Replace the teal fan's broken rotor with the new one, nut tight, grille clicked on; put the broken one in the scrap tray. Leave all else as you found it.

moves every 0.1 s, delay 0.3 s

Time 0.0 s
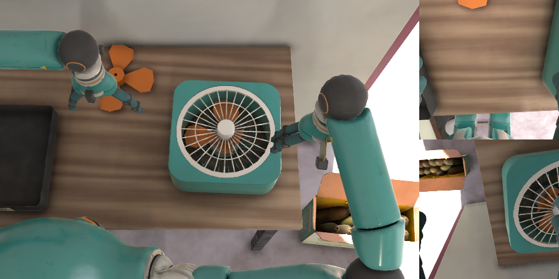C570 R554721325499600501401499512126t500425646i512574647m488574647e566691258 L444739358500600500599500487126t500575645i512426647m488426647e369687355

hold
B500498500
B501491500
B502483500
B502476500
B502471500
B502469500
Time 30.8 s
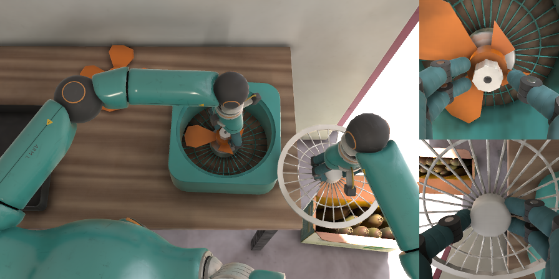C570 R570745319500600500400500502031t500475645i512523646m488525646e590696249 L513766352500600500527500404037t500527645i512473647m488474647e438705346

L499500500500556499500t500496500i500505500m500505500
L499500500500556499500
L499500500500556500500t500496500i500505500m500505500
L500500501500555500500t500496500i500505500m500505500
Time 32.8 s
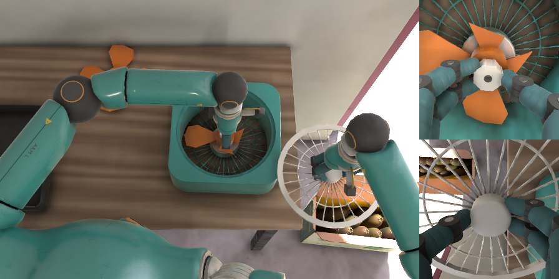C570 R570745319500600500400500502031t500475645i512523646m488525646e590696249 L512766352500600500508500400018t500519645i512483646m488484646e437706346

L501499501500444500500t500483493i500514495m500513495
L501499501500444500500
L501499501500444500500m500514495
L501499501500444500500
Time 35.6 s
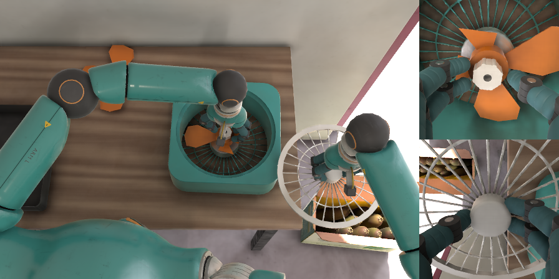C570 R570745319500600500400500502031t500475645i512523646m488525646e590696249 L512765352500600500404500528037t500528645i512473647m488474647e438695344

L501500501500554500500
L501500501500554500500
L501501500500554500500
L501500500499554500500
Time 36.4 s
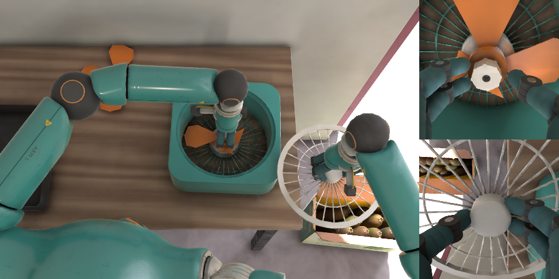C570 R570745319500600500400500502031t500475645i512523646m488525646e590696249 L513765353500600500519500598038t500528646i512473647m488474647e438700345

L500500499500554500500
L500500499500554500500
L501500499499554500500
L501500499499554499500
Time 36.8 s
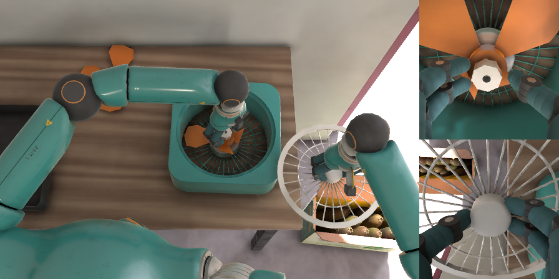C570 R570745319500600500400500502031t500475645i512523646m488525646e590696249 L513765352500600500583500555038t500528646i512473647m488474647e438702345

L500500499500554499500
L499500500500554500500
L499500499500554500500
L500500499500554500500
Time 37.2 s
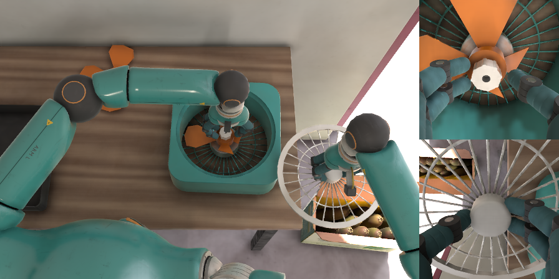C570 R570745319500600500400500502031t500475645i512523646m488525646e590696249 L513765352500600500598500479038t500528646i512473647m488474647e438704345

L499500500500554500500
L499500500500553500500
L499500500500553500500t500494500i500505500m500505500
L499500500500554500500
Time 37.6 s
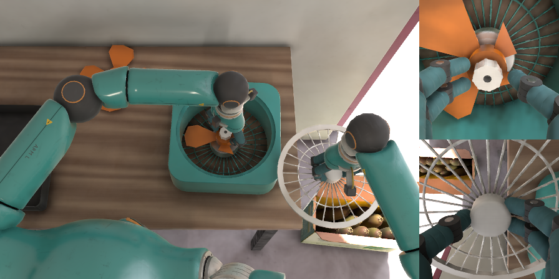C570 R570745319500600500400500502031t500475645i512523646m488525646e590696249 L513765352500600500544500410038t500528646i512473647m488474647e438705346

L499500500499554500500t500494500i500505500m500505500
L499500501499554500500t500494500i500505500m500505500
L500500500500544500500t500494500i500505500m500505500
L500500500500523500500t500497500i500505500m500505500
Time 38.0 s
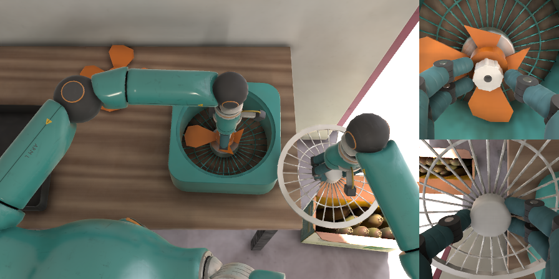C570 R570745319500600500400500502031t500475645i512523646m488525646e590696249 L512765352500600500467500406028t500523646i512477647m488478647e437706346

Lt500500499i500505500m500505500
Lt500497499i500501500m500501500
Lt500492498i500503499m500503499
L500500500500490500500t500487496i500506498m500506498
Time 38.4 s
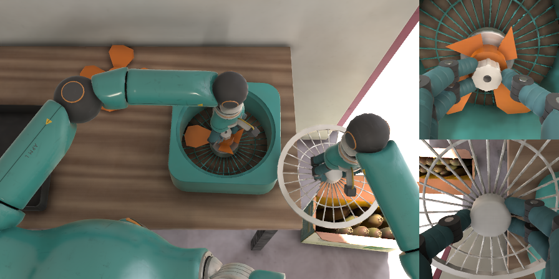C570 R570745319500600500400500502031t500475645i512523646m488525646e590696249 L512765352500600500433500426022t500520646i512481647m488481647e438706346

L500500500500469500500t500485495i500508497m500509497
L501500500500453500500i500508497
L501500501500447500500t500486495i500509497m500511496
L501500501501446500500i500508497
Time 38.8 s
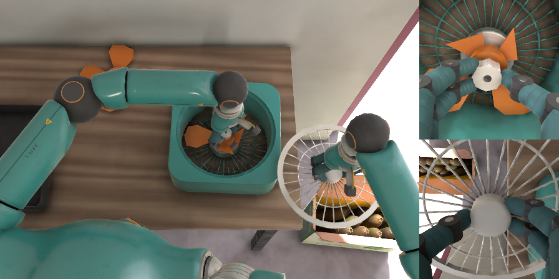C570 R570745319500600500400500502031t500475645i512523646m488525646e590696249 L512765351500600500442500419020t500519646i512482647m488481647e438707346

L500499501501446500500t500487496i500507498m500509497
L500499501500446500500t500486495i500508498m500510497
L501499501500446500500
L501499501500446500500i500508497
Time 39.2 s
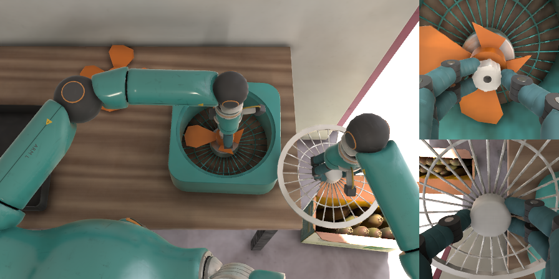C570 R570745319500600500400500502031t500475645i512523646m488525646e590696249 L513765351500600500515500401019t500519646i512483646m488482647e438706346

L500499501500446500500
L500499501500446500500
L500499501500446501500e502493498
L500500501500446501500
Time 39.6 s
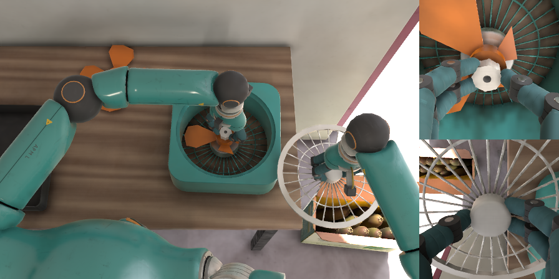C570 R570745319500600500400500502031t500475645i512523646m488525646e590696249 L513765352501600500581499442019t500518646i512483647m488481647e438705346

L500500500500446500500
L500500500500446500500
L500500500500446500500
L500500500500446500500
